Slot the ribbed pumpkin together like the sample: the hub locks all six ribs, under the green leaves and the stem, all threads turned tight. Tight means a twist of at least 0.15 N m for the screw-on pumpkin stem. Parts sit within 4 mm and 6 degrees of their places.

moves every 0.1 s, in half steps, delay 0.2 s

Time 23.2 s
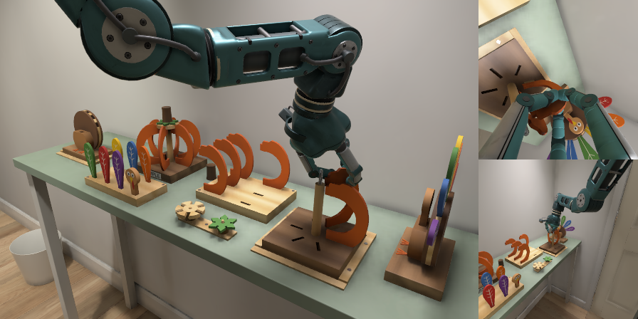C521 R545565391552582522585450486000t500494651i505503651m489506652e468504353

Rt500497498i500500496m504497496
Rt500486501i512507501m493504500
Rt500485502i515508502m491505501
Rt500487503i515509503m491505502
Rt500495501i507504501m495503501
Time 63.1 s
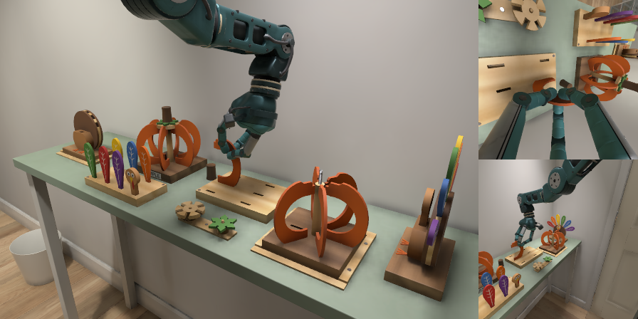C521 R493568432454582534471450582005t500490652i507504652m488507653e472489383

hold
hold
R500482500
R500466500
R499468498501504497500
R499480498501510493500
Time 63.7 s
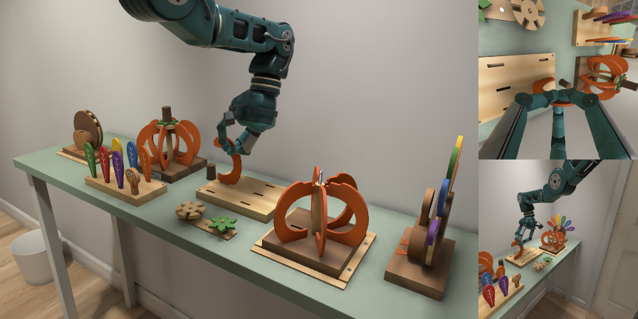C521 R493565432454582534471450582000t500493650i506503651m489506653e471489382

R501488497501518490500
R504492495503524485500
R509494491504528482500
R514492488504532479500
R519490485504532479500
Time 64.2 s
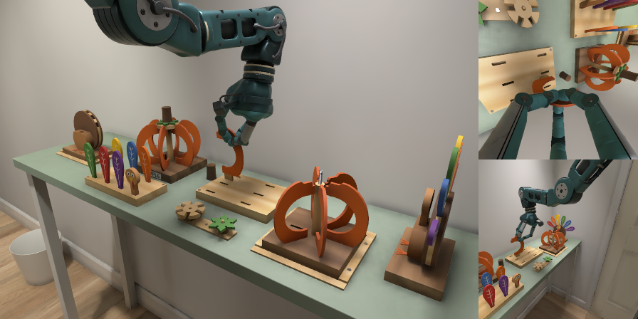C521 R494561431467585541478451585000t500493650i506503651m489506653e465497376

R520492482504532479500
R521494479504534479500
R520494478502534478500
R520494478502532478500
R520496478502532478500
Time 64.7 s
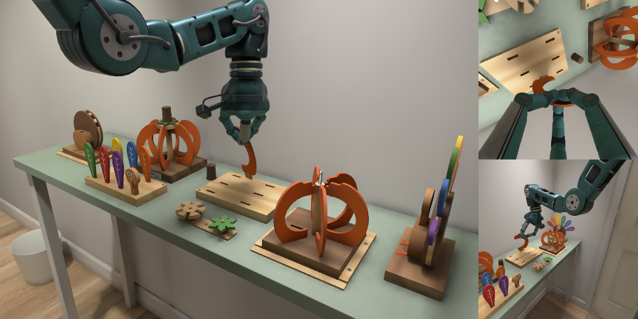C521 R501559427500587549496451587000t500493650i506503651m489506653e455506366

R520500478503534480500
R518500479503534480500
R516500480501534481500
R514500483502534483500
R509502488505534493500
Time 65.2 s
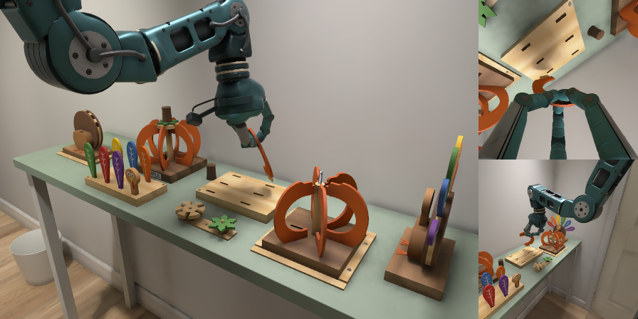C521 R506558421528584547511449585000t500493650i506503651m489506653e449510361

R504500495512536505500
R502500499520546519500
R502500499530560529500
R502500499538574538500
R500500500543584544500
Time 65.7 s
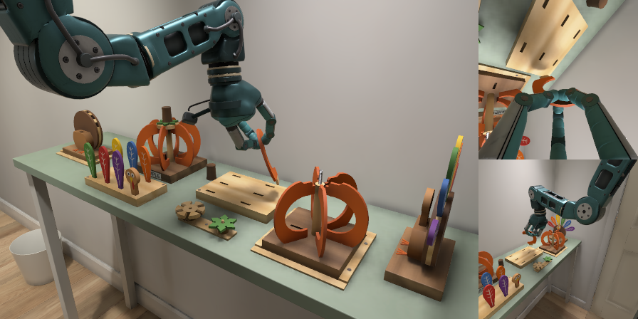C521 R508558419541581542542442570000t500493650i506503651m489506653e447511359

R500500500545588548500
R499500498544586546500
R499498498537570537500
R499500498526554527500
R502500495516542516500
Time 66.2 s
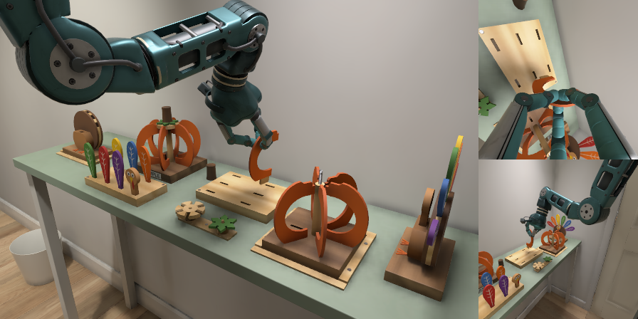C521 R508558419541581542590456497000t500493650i506503651m489506653e449511355

R503500489508536509500
R510498481498536501500
R512500473490536499500
R515500466487536498500
R518500462489538497500
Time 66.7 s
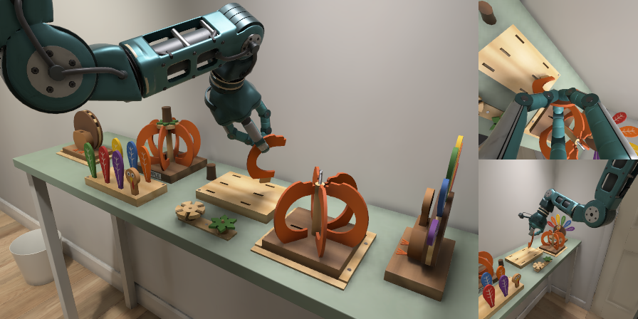C521 R510558415548582530584466458000t500493650i506503651m489506653e445513351

R520500461489538497500
R520500461487538498500
R520500461487538498500
R518502462487538498500
R518504462488538500500
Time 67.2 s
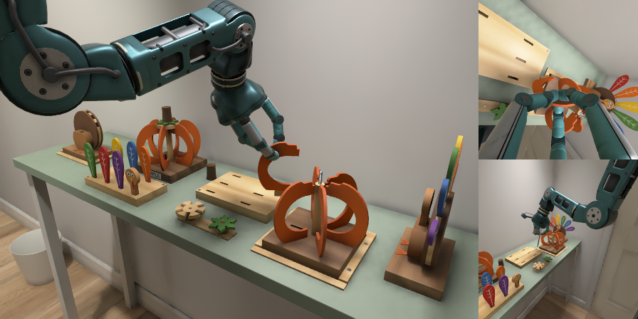C521 R515558405555583506567460438000t500493650i506503651m489506653e444513350

R517506465488538500500
R516506468489538501500
R513506474489536501500
R511508482491530500500
R509510491492526502500
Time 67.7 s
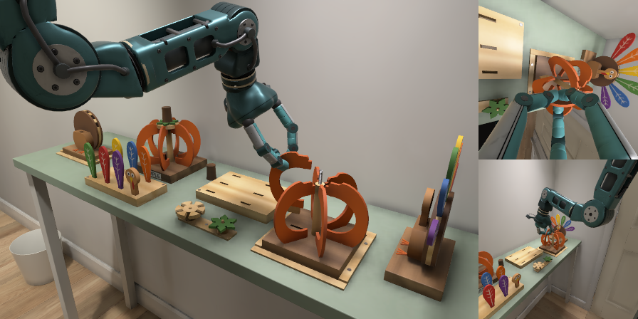C521 R519560395551583476541452422000t500493650i506503651m489506653e446512353

R504510495494520501500
R503506501496514500500
hold
R500502500500502500500
hold
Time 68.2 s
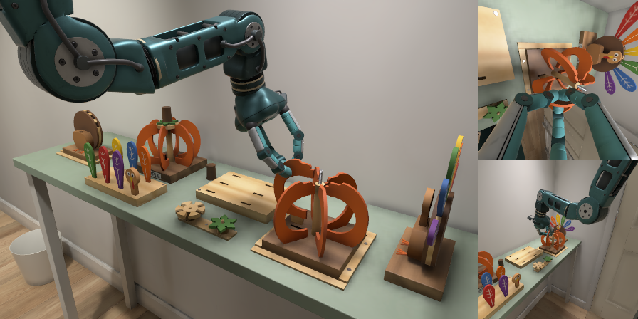C521 R520562393546581464529448419000t500493650i506503651m489506653e449511356

hold
R501504502499500503500
R501508502497500504500
R503510501
R503512501498500501500
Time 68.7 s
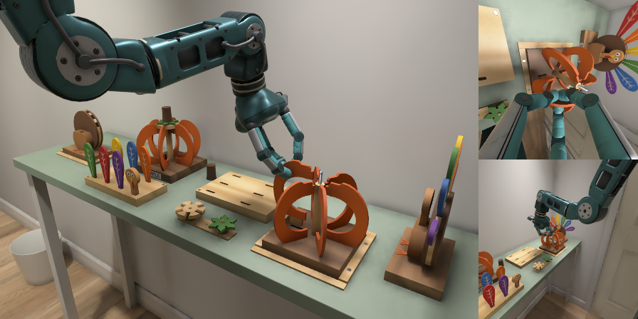C521 R520562393545582464529449419000t500493650i506503651m489506653e449511357

R501512502
R500512500
hold
R500504500
hold
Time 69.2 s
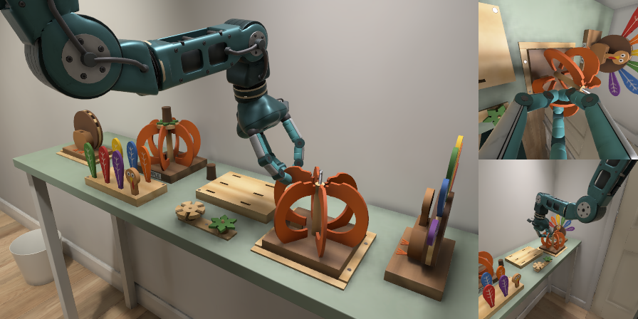C521 R521566393544582463529448420000t500493650i506503651m489506653e450510357

R500500500
hold
R500502500
R500510500
R500516500t500517489
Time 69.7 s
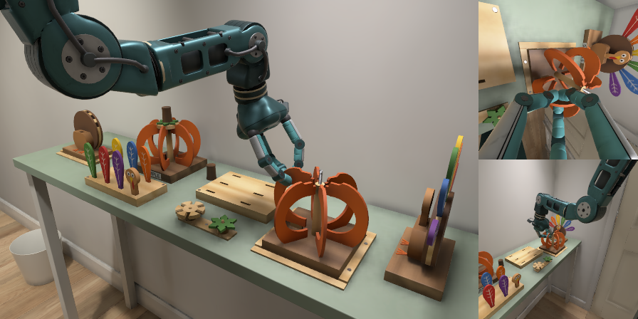C521 R521566393544582463529448420000t500493650i506503651m489506653e450510357

R499514498t500510493i484491487m521488485
Rt500496499i500500497m505497495
Rt500486503i512507502m493504500
Rt500484503i514508502m491505500
Rt500486503i515509503m491505501
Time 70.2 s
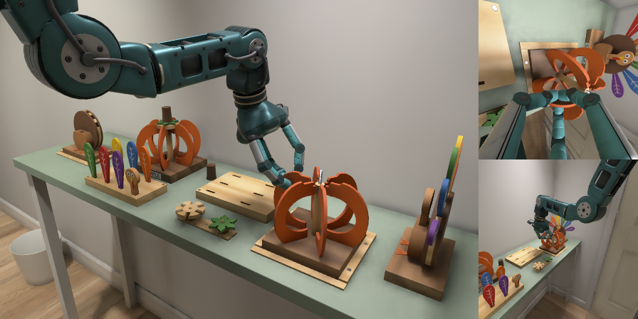C521 R521568393544582463529448420004t500491649i507504649m488507652e450510357

Rt500495501i507504502m495503501
Rt500500501i502501501m499501501
Rt500502500i499499500
hold
hold
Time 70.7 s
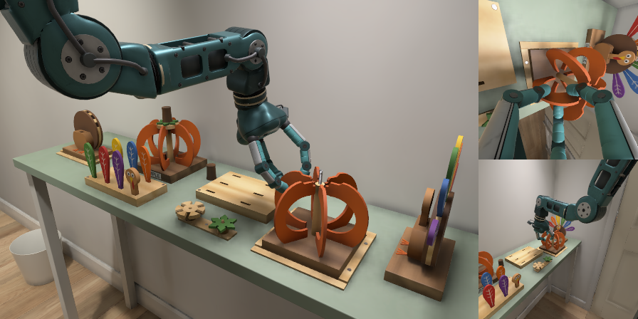C521 R521568393544582463529448420030t500477653i520512653m480512653e450510357

hold
hold
hold
hold
hold
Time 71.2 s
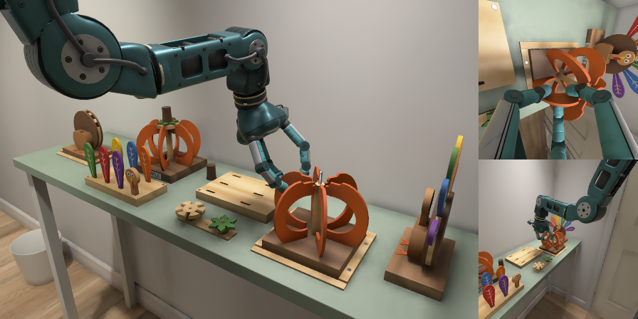C521 R521568393544582463529448420029t500478653i520511653m480511653e450510357

R490482510
R480464518
R470464519506498506500
R462478514512498514500t500498500i501501500m498501500
R456492511516498516500t500492500i506504500m494504500
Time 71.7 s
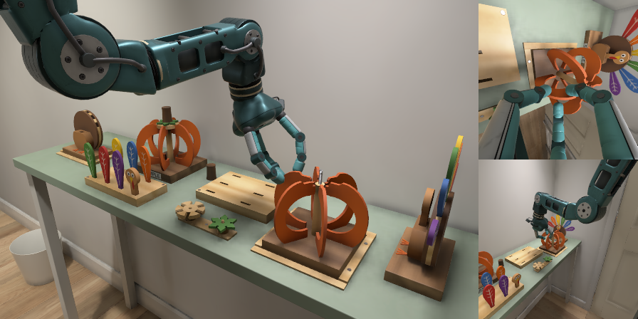C521 R517563396543583465531449419029t500478653i520511653m480511653e449510357

R451502511516498516500t500487500i511506500m489506500
R449510511513500515500t500484500i514508500m486508500
R446512510512500514500t500483500i516509500m484509500
R448516509512498514500
R448518509512498514500
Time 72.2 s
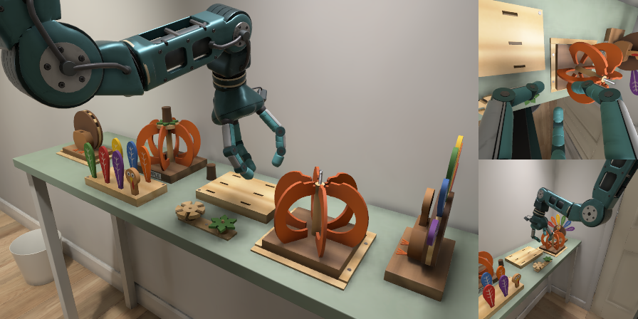C521 R504564399532592476537465414063t500459653i534520653m466520653e444512353

R449518508511500515500
R448520506510500513500
R451520507510500513500
R450524505511500515500
R451524507511500515500
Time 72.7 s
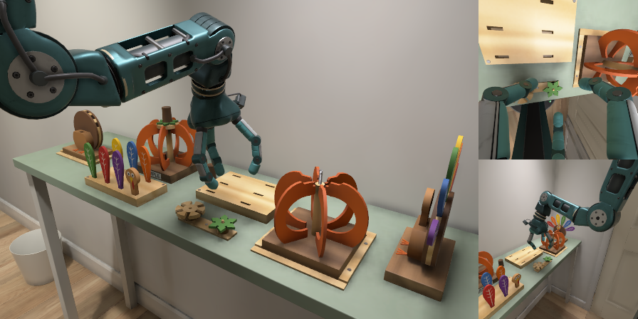C521 R492568401522596485541477412077t500453653i540523653m460523653e440514349

R451526507510500513500
R453528506510502513500
R455530505511502515500
R460534506512502516500
R468536504512504516500
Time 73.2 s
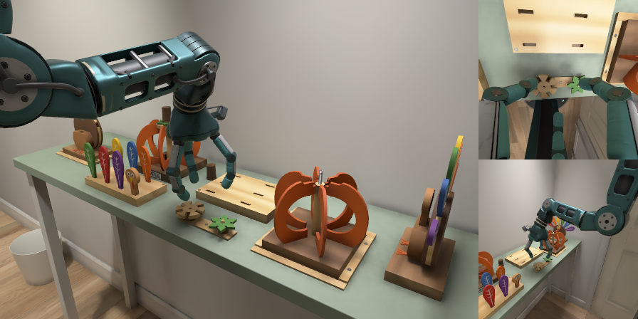C521 R479575403510599493542490410077t500453653i540523653m460523653e435515345

R483526503509504511500
R494510501
hold
hold
R501516502
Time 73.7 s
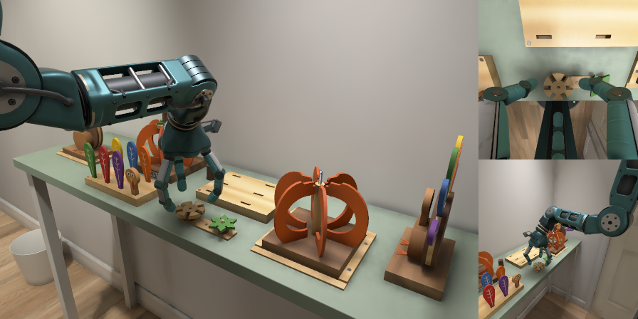C521 R473581404500600500541500409077t500453653i540523653m460523653e433515343

R504534503
R504538503
R503530501
R500516500
R499506498
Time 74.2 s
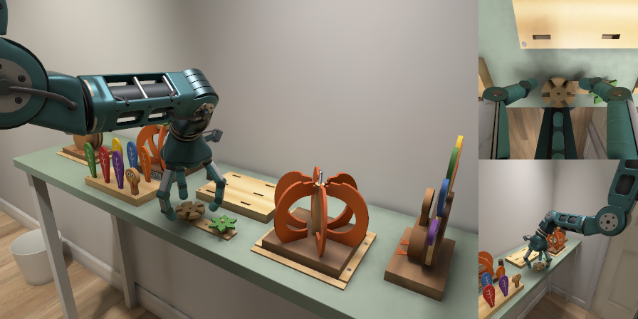C521 R473587405500600500541500409077t500453653i540523653m460523653e434515344

hold
Rt500503500i498499500m503498500
Rt500506500i496497500m505497500
hold
Rt500506500i496497500m505497500
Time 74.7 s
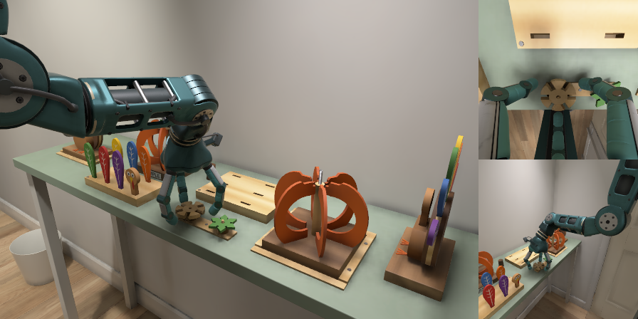C521 R473588404500600500541500409072t500456653i539523653m462522653e434515344

Rt500506500i496497500m505497500
Rt500506500i496497500m505497500
Rt500506500i495497500m505497500
Rt500501500i495497500m505497500
Rt500503499i498499500m503498499
